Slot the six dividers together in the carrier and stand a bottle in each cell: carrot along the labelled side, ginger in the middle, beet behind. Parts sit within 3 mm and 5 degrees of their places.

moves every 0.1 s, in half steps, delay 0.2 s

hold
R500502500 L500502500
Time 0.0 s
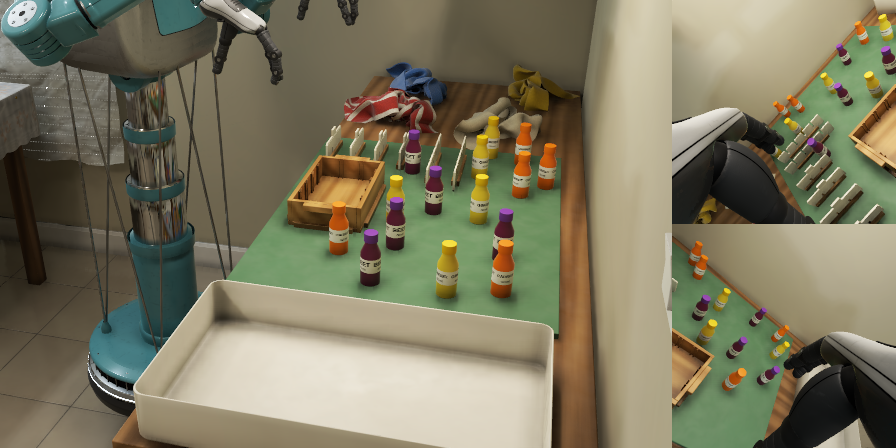C527 R460601596500600500592500462096t515488623i521606624m504606625e373583595 L494601701500600500408500538096t515512623i521394624m504394625e445608747

Re495492503 Le492494506
Re492486506 Le486486512
Re490482507 Le483482515
R498500501e492484506 L498500501e485484514
Re496488505 Le491488509
hold
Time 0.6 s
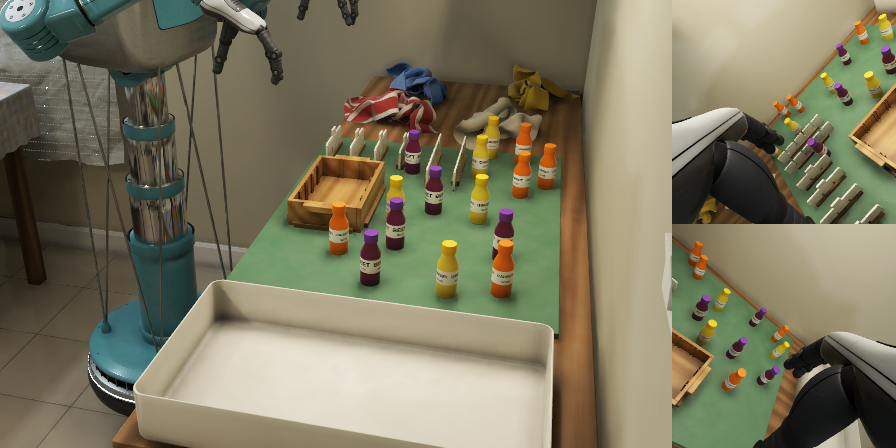C527 R460601597500600500592500462096t515488623i521606624m504606625e371581596 L494601701500600500408500538096t515512623i521394624m504394625e443606749

hold
hold
hold
B501499499
B506493495
B515485489
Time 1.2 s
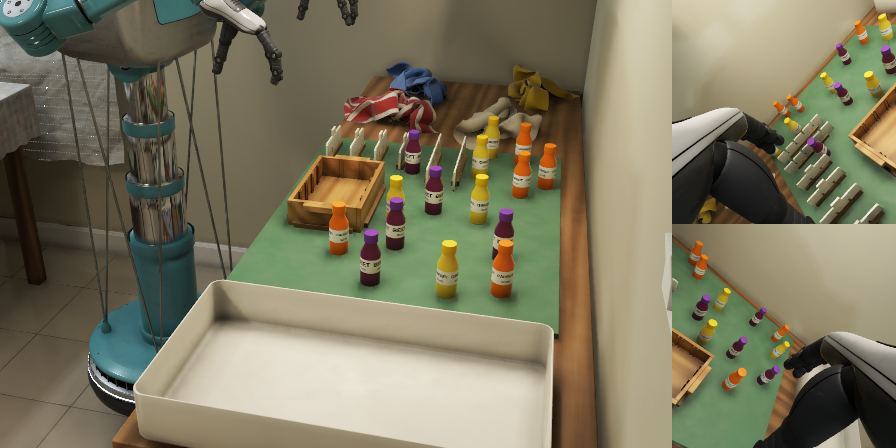C527 R460601596500600500592500462096t515488623i521606624m504606625e371579596 L494601701500600500408500538096t515512623i521394624m504394625e442605750

B523476483
B530468477
B536462472
B540457469
B542454468
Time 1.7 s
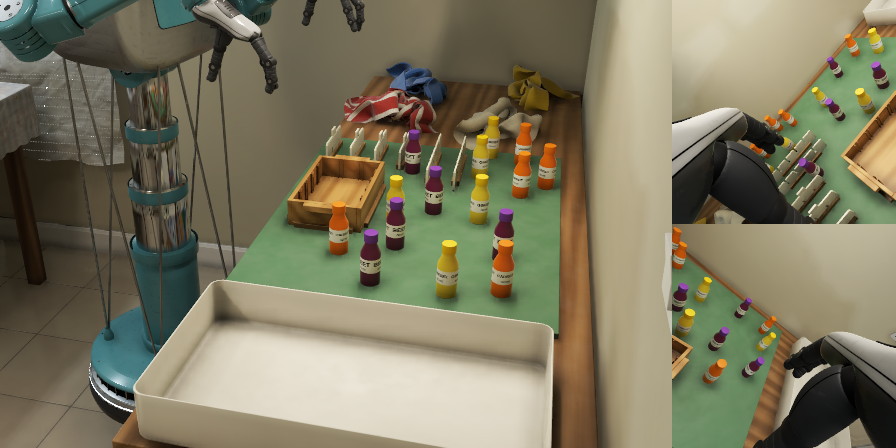C527 R459601580500600500590500457096t515488623i521606624m504606625e369579585 L498601683500600500410500543096t515512623i521394624m504394625e448605735

R501502497 B542454467
B541455467
B539458469
B535462473
B530468477
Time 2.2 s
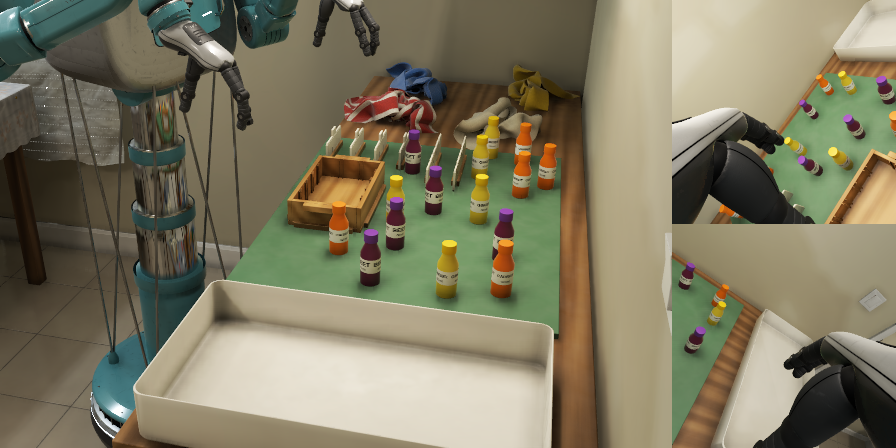C527 R452601540500600500584500446096t515488623i521606624m504606625e364579556 L503601637500600500416500554096t515512623i521394624m504394625e460605695

B523476482
B515485488
B506493495
hold
hold
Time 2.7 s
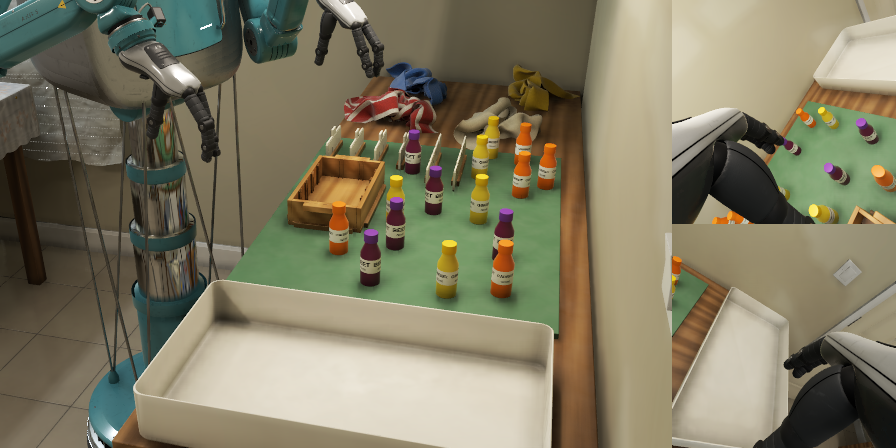C527 R445601514500600500580500440096t515488623i521606624m504606625e358579537 L504601607500600501420500560096t515512623i521394624m504394625e466605668

hold
hold
hold
L500500500
hold
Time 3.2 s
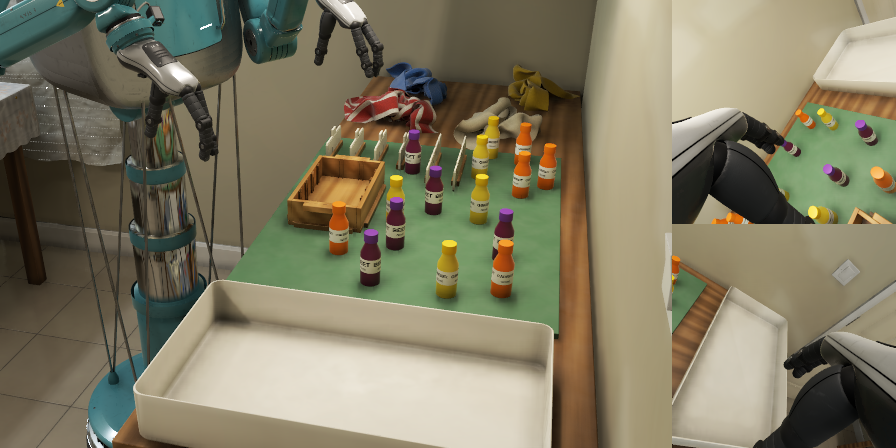C527 R445601514500600500580500440096t515488623i521606624m504606625e358579537 L504601607500600500420500560096t515512623i521394624m504394625e466605668

hold
hold
R503510500t500504501i500496501m500496500 L507504507t500496501i500504501m500504500
R504520502499496501500t500510501i500490501m500490500 L516510518500498500500t500490501i500510501m500510500e518504527
R505538503493490504500t500510501i500488501m500488500 L532520536500496500500t500490501i500512501m500512500e537504553
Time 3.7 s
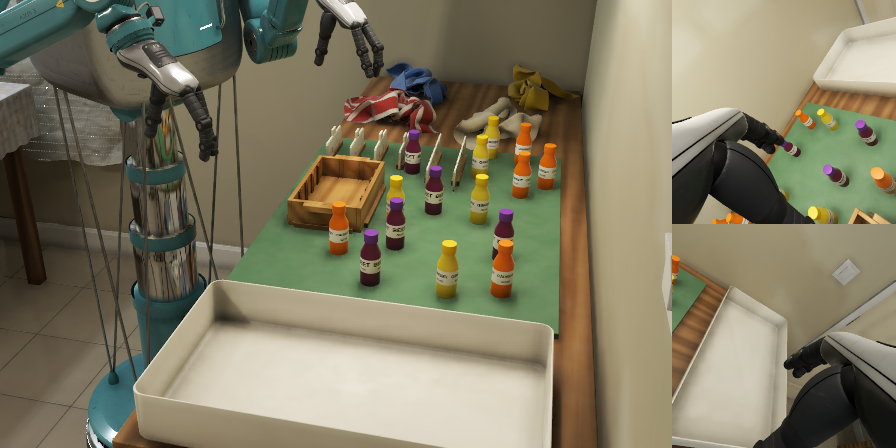C527 R445601514500600500580500440096t515488623i521606624m504606625e358579537 L504601607500600500420500560096t515512623i521394624m504394625e466605668

R508554503488484505500t500512500i500488500m500488500 L550528552500494500500t500488500i500512500m500512500e550504576
R507574505485478508500t500512500i500489500m500488500 L562536566500492500500t500488500i500511500m500512500e550500595
R504584504483474508500t500512500i500489500m500488500 L568540573500488500500t500488500i500511500m500512500e533500594
R501590504481474509500t500513500i500489500m500488500 L572542578500486500500t500487500i500511500m500512500
R500590503481474509500t500501500i500498500m500496500 L571544579500486500500t500488500i500511500m500512500
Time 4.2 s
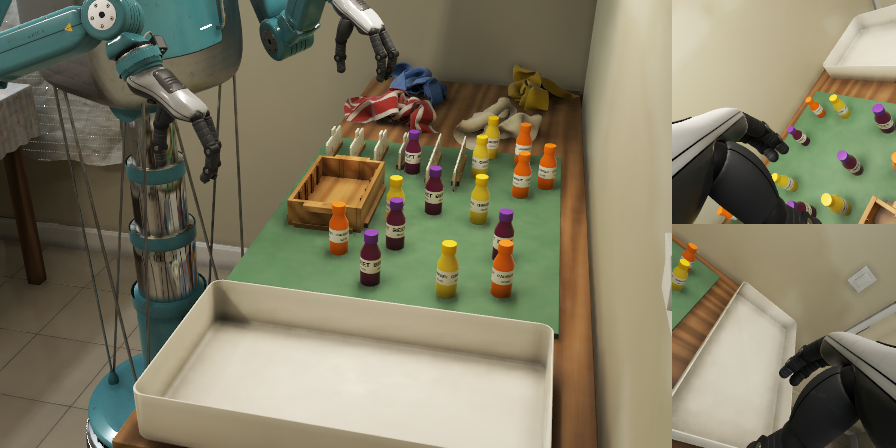C527 R446613515496600493586499449071t515504624i521589626m504590625e357582539 L514607617500600500418500557071t515496624i521411626m504410625e475606683

R500580503485476508500t500510499i500494499m500497499 L574542579500486500500t500490500i500512500m500512500
R500566503488482505500t499500500i500497500m500498500 L574542579500486500500t500491500i500511500m500511500
R501546501493490504500t500504500i500495500m500495500 L572542578500486500500t500492500i500506500m500505500
R500530500496494501500t500502500 L572544578500486500500t500497500i500504500m500504500
R500514500t501514498i500492499m500497499 L574542579500486500500t500497500
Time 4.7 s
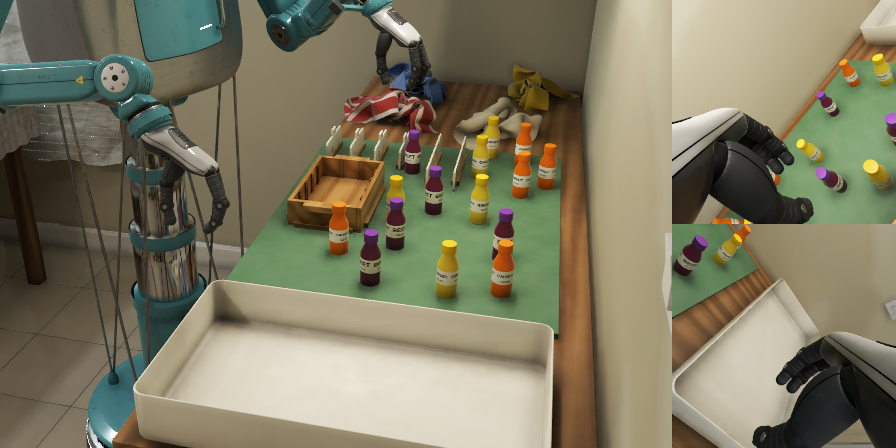C527 R446636515492597476595500469048t515515624i521577625m504579625e355587544 L535619640500600500411500545033t515479625i521430626m504430625e476605704

R500506500500500500500t500501500i500499500m500499500 L572542578500486497500t500498499i500503499
Rt500507499i500495499m500496499 L572542578500486497500t500491498i500506498m500504499
Rt500495501i500503501m500500501 L571544579501486499500t500499500i500499500m500501500
L572542578500486500500i500498501
L571542576500488500500m500498500
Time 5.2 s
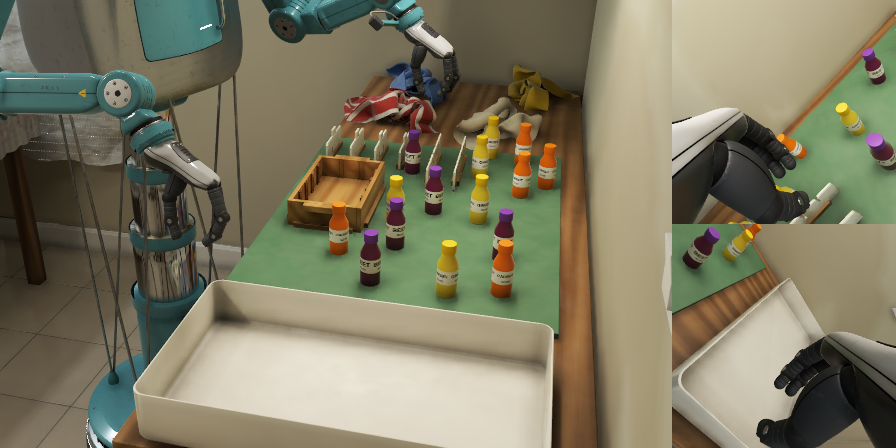C527 R446638515492597475596500471035t515522624i521572625m504574625e355588545 L554631661500600500406500534021t515471623i521436624m504434625e477602713

Ri500501500 L564540569500490497500i500499500
L549540555500492497500
L531534534
L513526515
L504514504
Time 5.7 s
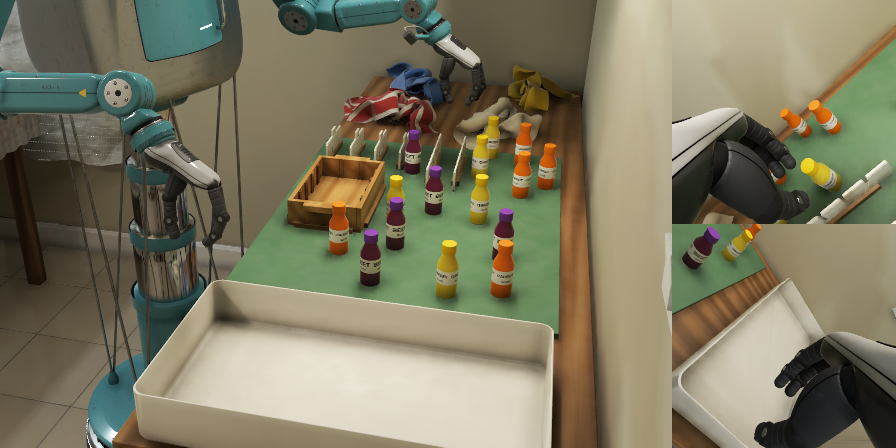C527 R446638515492597475596500471042t515518624i521575626m504575626e355588545 L569640677500600500403500525026t515474624i521433625m504433625e481599716

L500506500
hold
hold
hold
E508501
